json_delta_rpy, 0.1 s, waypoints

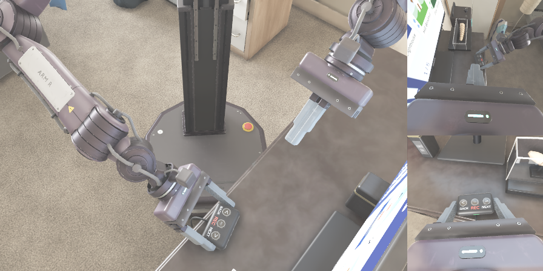R 594 -25 929, 38 68 -62, 87 -49 0, 84. L 537 96 1138, 49 -55 -67, -74 -67 0, 0. Camera 874 -75 1672, -55 4 -84, 7 100 0

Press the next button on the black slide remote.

{"right": {"position": {"x": -0.2, "y": 0.1, "z": 0.4}, "rotation": {"roll": -0.4, "pitch": -0.4, "yaw": -0.2}, "grip": 0.68}, "left": {"position": {"x": 0.5, "y": -0.1, "z": -0.5}}}
